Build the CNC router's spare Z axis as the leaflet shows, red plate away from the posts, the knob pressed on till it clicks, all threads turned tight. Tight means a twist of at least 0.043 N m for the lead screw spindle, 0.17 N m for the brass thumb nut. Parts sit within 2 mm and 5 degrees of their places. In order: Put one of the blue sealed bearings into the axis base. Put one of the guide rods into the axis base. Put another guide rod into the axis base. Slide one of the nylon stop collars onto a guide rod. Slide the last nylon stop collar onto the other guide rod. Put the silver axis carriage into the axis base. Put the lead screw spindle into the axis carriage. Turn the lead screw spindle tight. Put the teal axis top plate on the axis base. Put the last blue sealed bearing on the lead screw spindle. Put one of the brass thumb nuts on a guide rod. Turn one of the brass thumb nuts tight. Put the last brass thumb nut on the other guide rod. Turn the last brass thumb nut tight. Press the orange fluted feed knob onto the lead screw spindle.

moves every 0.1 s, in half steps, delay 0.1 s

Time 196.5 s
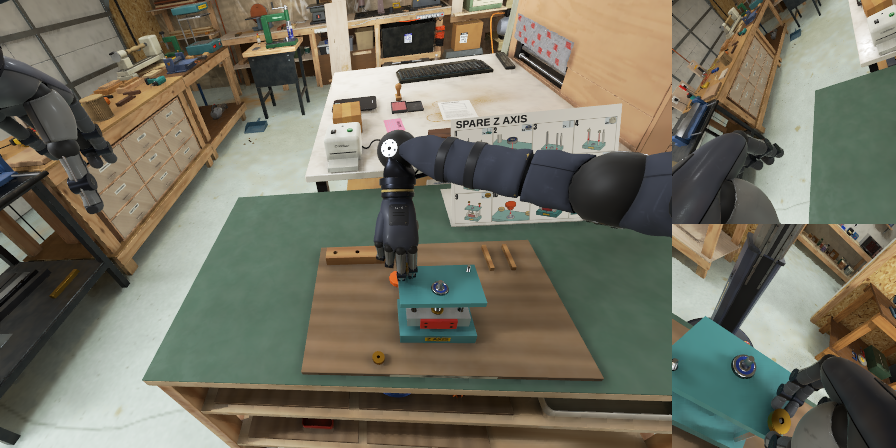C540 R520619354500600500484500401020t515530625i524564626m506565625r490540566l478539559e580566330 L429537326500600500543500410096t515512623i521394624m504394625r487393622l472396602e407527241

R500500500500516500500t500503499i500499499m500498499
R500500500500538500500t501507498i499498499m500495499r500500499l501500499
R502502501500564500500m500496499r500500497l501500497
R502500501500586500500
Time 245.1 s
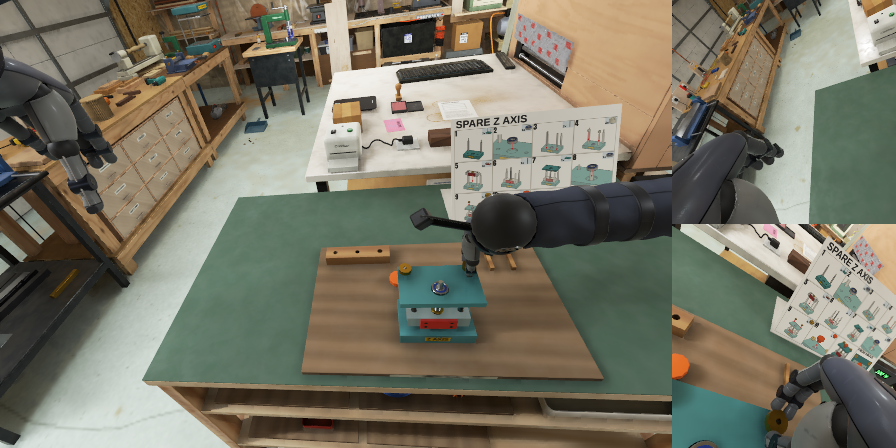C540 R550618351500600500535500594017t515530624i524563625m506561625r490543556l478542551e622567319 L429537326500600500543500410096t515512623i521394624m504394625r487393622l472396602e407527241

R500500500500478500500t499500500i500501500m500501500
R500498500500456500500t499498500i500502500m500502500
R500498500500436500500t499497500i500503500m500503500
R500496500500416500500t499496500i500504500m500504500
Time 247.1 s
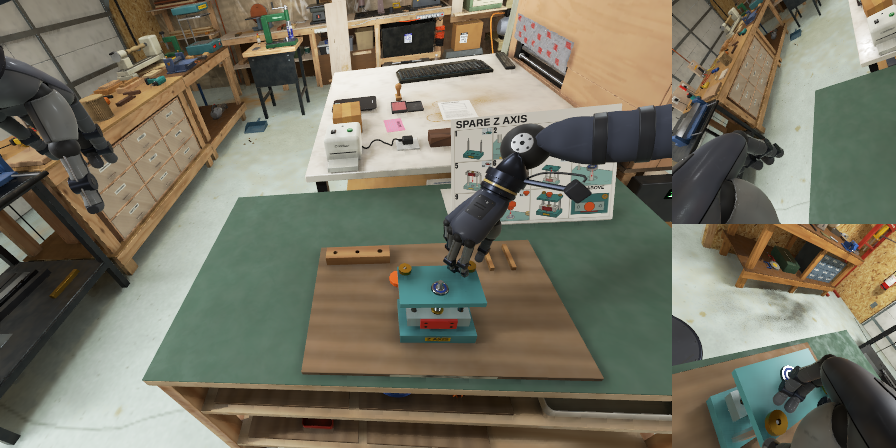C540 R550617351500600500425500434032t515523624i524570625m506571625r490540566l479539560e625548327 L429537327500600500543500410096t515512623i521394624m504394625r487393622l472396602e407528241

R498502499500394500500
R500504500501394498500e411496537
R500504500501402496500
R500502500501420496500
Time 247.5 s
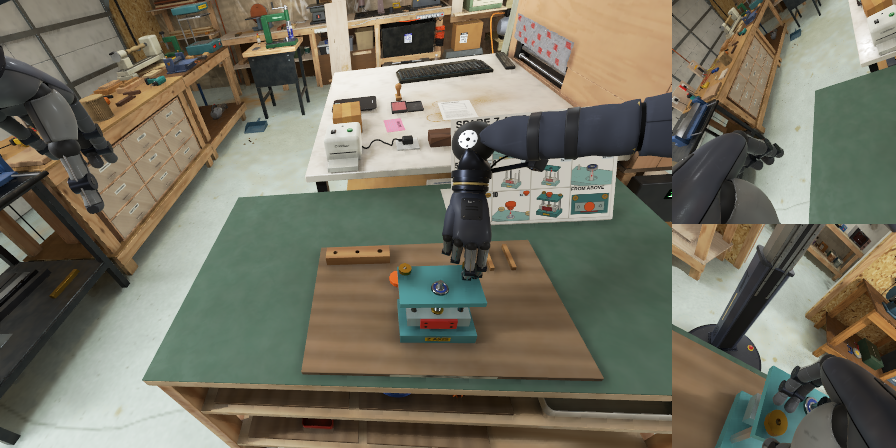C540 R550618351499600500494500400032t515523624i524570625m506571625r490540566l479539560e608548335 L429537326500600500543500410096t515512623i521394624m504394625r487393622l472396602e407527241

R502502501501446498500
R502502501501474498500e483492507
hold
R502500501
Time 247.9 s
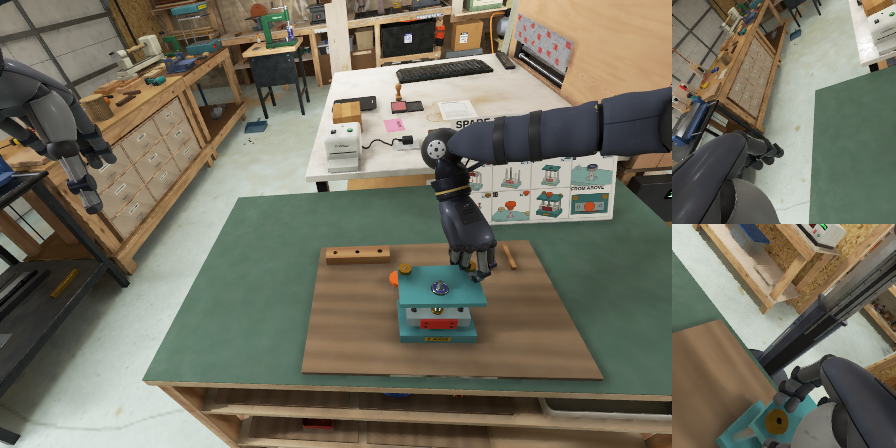C540 R550618351500600500526500404032t515523624i524570625m506571625r490540566l479539560e603547336 L429537326500600500543500410096t515512623i521394624m504394625r487393622l472396602e407528241

hold
Rt500505500i500495500m500495500
hold
R502502501502500501500t500505500i500495500m500495500
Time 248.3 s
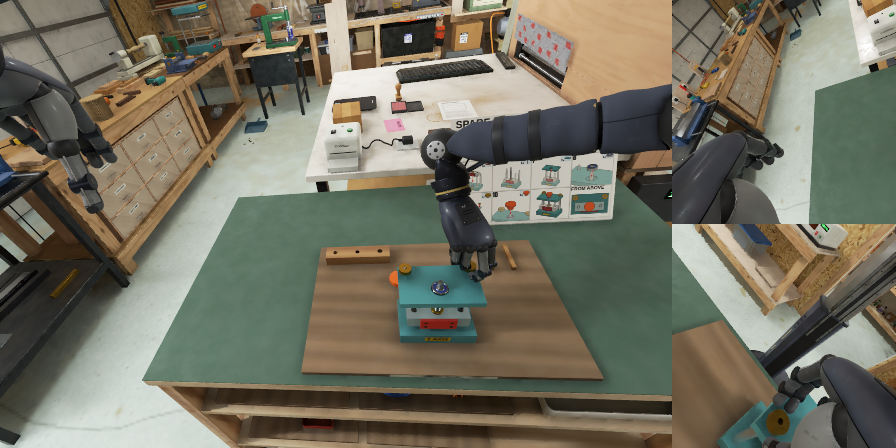C540 R550618351500600500526500404025t515526624i524566625m506567625r490540566l479539560e603547336 L429537326500600500543500410096t515512623i521394624m504394625r487393622l472396602e407528241

Rt500504500i500495500m500495500
Rt500504500i500495500m500495500
Rt500504500i500495500m500501500
R500500500500510500500t500502499i500499499m500499499
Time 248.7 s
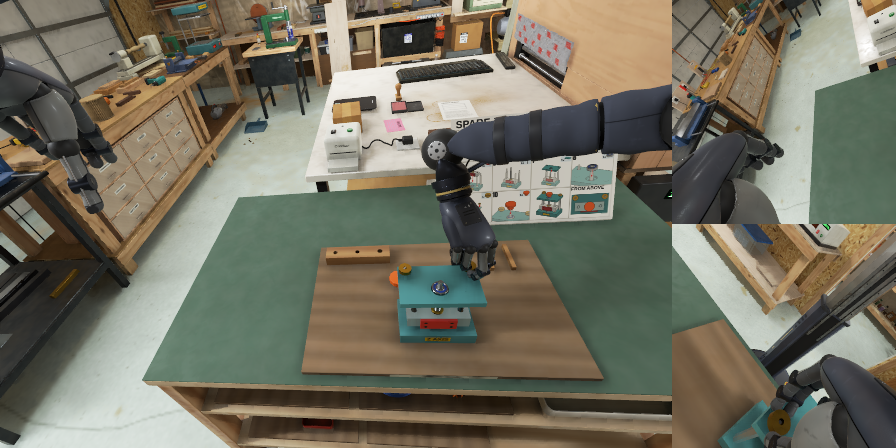C540 R550618351500600500526500404019t515529625i524562626m506564626r490540566l479539560e603547336 L430537326500600500543500410096t515512623i521394624m504394625r487393622l472396602e407528241

R500500500500532500500t501507498i499498499m500497498r500500498l500500499
R502500501500556500500t501508498i499497499m500495499r500500497l501500497
R502500501500580500500i499496499
R503500499500598500500r500500497l501501497e572500474
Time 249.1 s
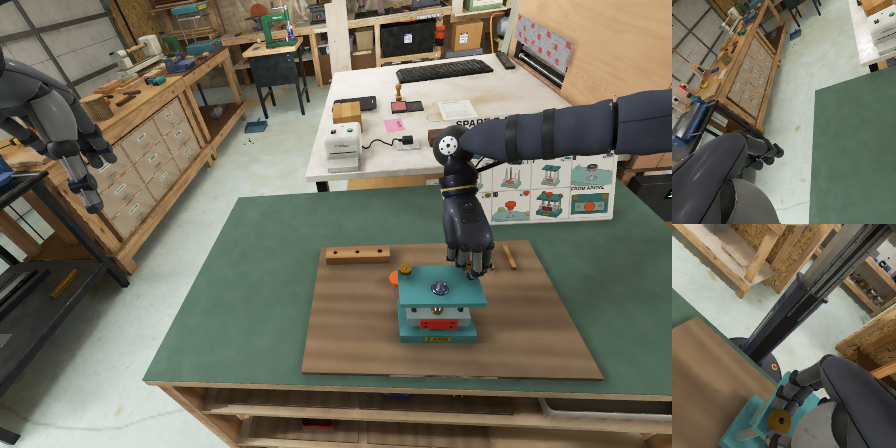C540 R550619351501600500488501401018t515530624i524563626m507564625r490540563l479539557e610548334 L429537327500600500543500410096t515512623i521394624m504394625r487393622l472396602e407528241

R503500499499608502500t501508498i499495498m499495498r500500497l501501497
R502500501501612503500t502509497i499494498
R502500501502614501500t502510497m500494498r500500497l500500498e589478457
R502500501501608503500l500500498
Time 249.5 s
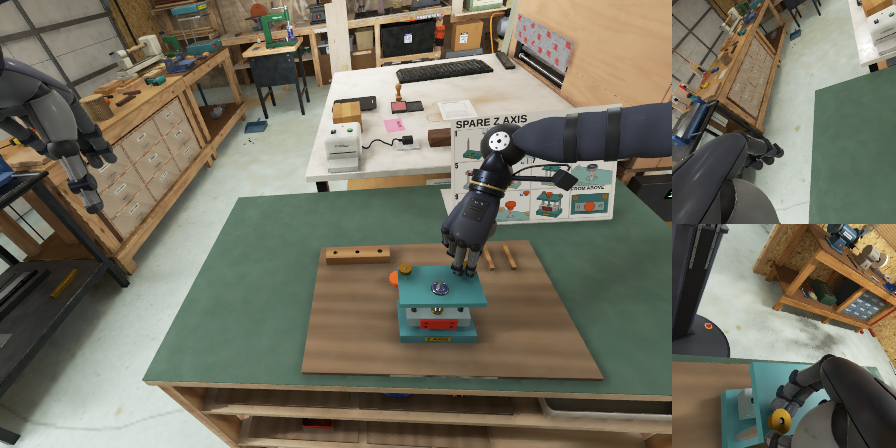C540 R550619351501600500419501441017t515531624i524563625m506564625r490540560l479540554e629546326 L430537326500600500543500410096t515512623i521394624m504394625r487393622l472396602e407528241

R502500501501594503500r500501497l500500498
R502500501501582503500l500501498
R502500501500576500500
R502500501500568500500r500501498
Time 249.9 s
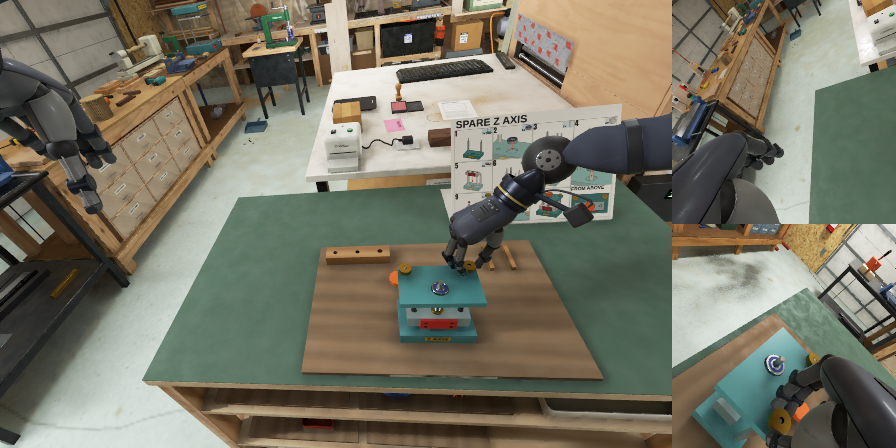C540 R550619351501600500400501502017t515531624i524563625m507564625r490541558l479541552e639542319 L429537326500600500543500410096t515512623i521394624m504394625r487393622l472396602e407527241

R502500501502562501500
R502500501502560501500r500501499l500501499
R502500501500560500500
R502500501500562500500i499493498r499502499
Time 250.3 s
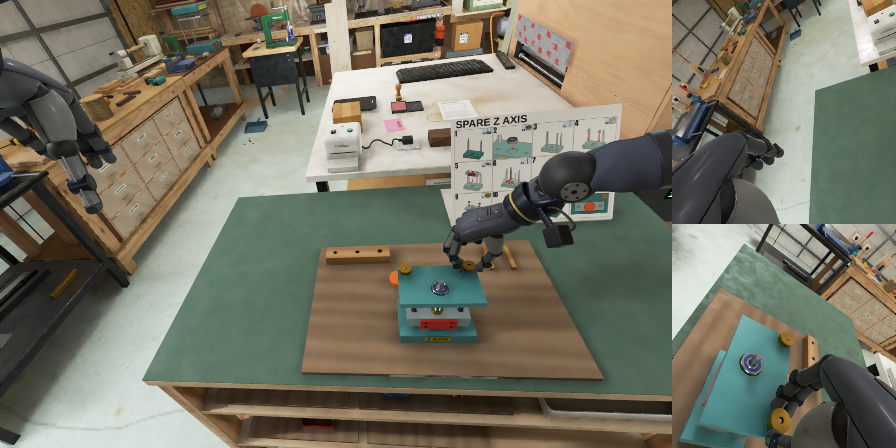C540 R550619350500600500411500545017t515531624i524563625m507564625r490542556l478541551e642542316 L429537326500600500543500410096t515512623i521394624m504394625r487393622l472396602e407527241

R502500501500566500500t501508498i499494498
R502500501502572501500
R502500501502584501500
R502500501500598500500t500506499i499495499m499496499
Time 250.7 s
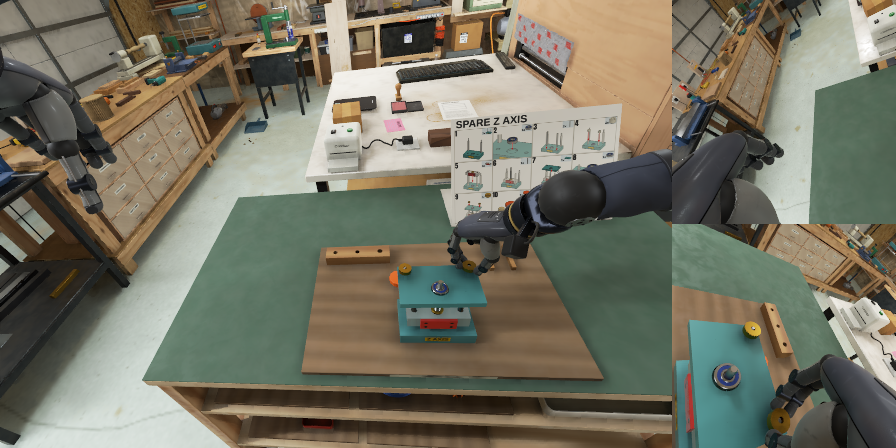C540 R550619350500600500447500585017t516531624i524563625m507564625r490543556l478542551e640549316 L429537326500600500543500410096t515512623i521394624m504394625r487393622l472396602e407527241

R500500500500606500500t500508498i499494499m499495498
R500500500500606500500t500509498
R502500501501590498500t501510497i498494498e426554523
R502500501501570498500
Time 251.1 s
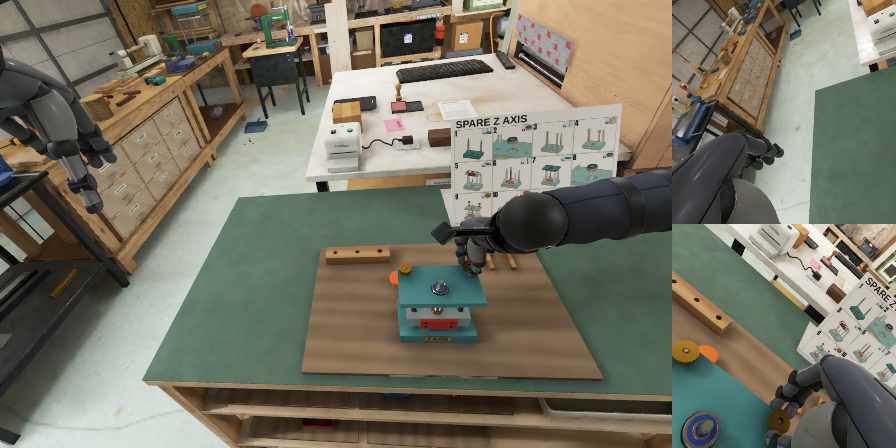C540 R550619351499600500518500598017t515530624i524562625m506563625r490543556l478542551e626562320 L429537327500600500543500410096t515512623i521394624m504394625r487393622l472396602e407527241

R503500499501540498500t501509498
Rt501507498i499496499m500497499
hold
Rt500508498
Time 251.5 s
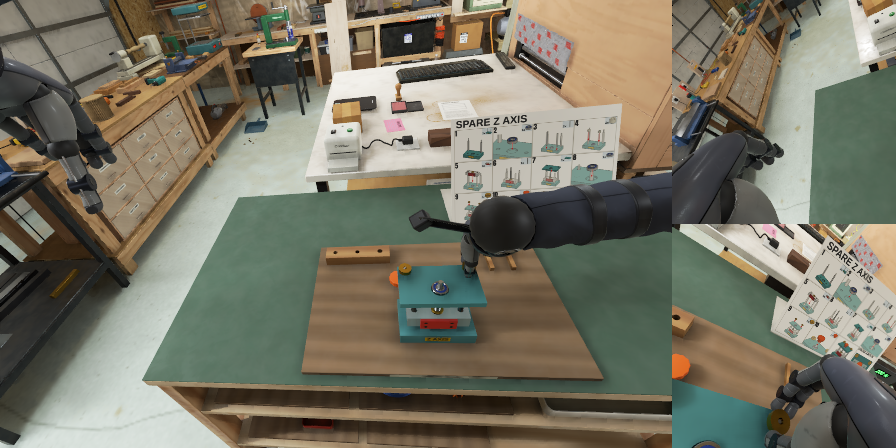C540 R550619351500600501536499593018t516530624i523562625m506563625r490543556l478542551e622565321 L429537327500600500543500410096t515512623i521394624m504394625r487393622l472396602e407527241

R503500499498498499500t500507499i500496499m500498499
R503498499498486499500t500502500i500499500m500499500
R503498499500472500500t500499500i500501500m500501500
R503498499500450500500t500498500i499502500m500502500
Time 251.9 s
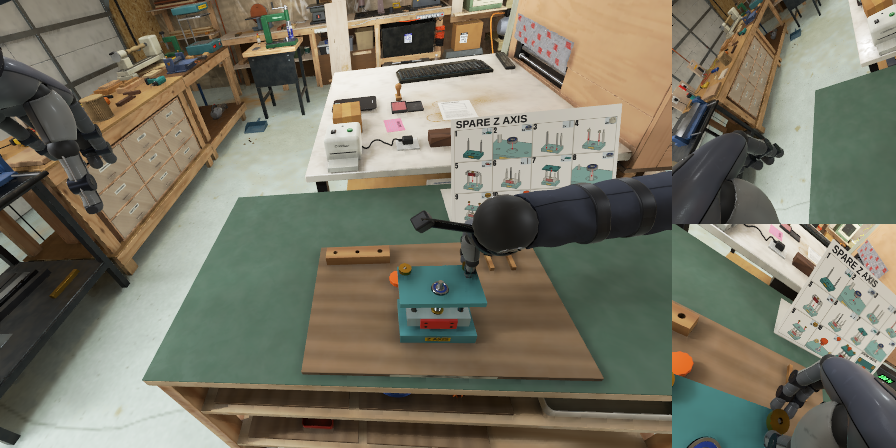C540 R550619351500600500527500596019t516529625i524564626m506563625r490543556l478542551e624563320 L429537327500600500543500410096t515512623i521394624m504394625r487393622l472396602e407528241

R502496501500430500500t499497500i499503500m500504500
R502496501500410500500t499496500i500504500m500505500e570438482
R501496498500398500500t499495500i500505500m500505500r500498504l500498504
R501496498500400500500t499497500l500499503
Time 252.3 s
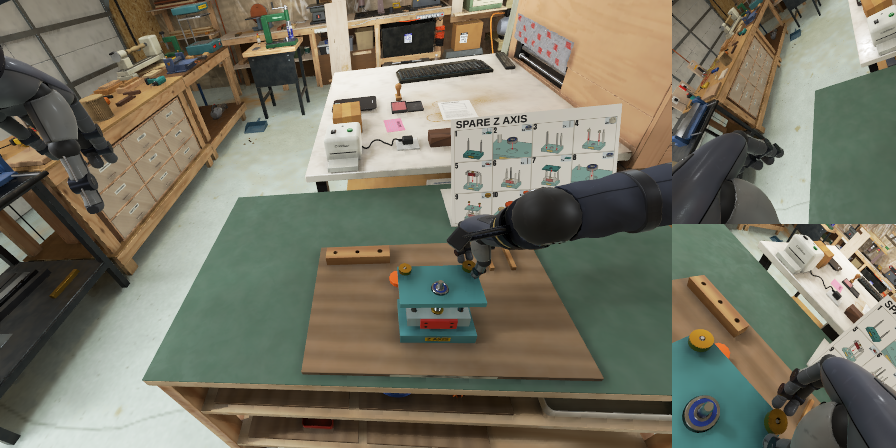C540 R550618351501600500466500594029t516525625i523568626m506569625r490543556l478541552e637552317 L430537326500600500543500410096t515512623i521394624m504394625r487393622l472396602e407528241

R501498498499404502500r500498507l501498506e539442486
R500498500499416502500r500500504l501499504
R499496502499430502500r500500504l500500503
R500498500499436502500l500500502
